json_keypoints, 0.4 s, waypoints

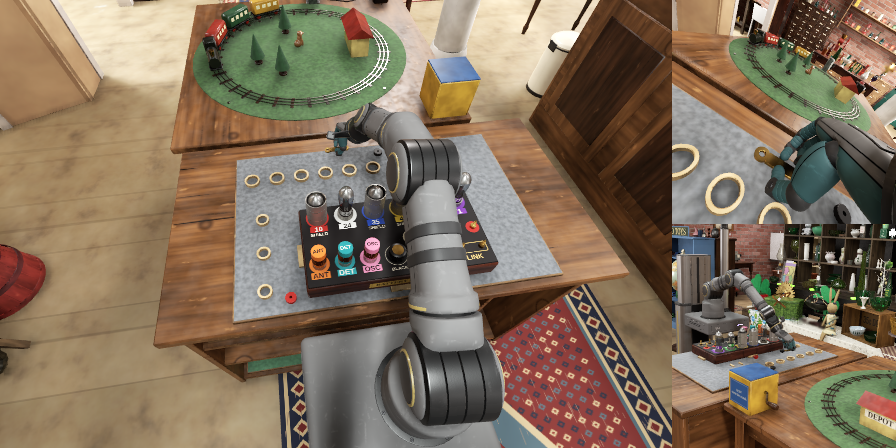R 692 44 74, 1 29 -96, 100 -3 0, 4, tips 15 26 90, 15 49 92, 5 37 56. Base. Head -9 56. Camera 11 148 725, 55 -8 -83, -15 -99 0
{"arm": {"points": [690.6, 9.3, 188.4, 680.3, 44.8, 73.6, 704.3, 44.1, 73.7], "thumb": [14.9, 26.1, 90.1], "index": [15.4, 48.6, 91.6], "middle": [5.3, 36.8, 56.3]}, "base": [0.0, 0.0, 0.000], "head": [-0.150, 0.980]}

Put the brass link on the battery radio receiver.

{"arm": {"points": [620.0, -43.5, 256.4, 611.2, -8.1, 141.7, 631.4, -8.7, 141.7], "thumb": [14.9, 29.1, 89.1], "index": [16.4, 44.6, 90.6], "middle": [5.3, 36.9, 56.8]}, "base": [0.5, 0.3, 0.000]}
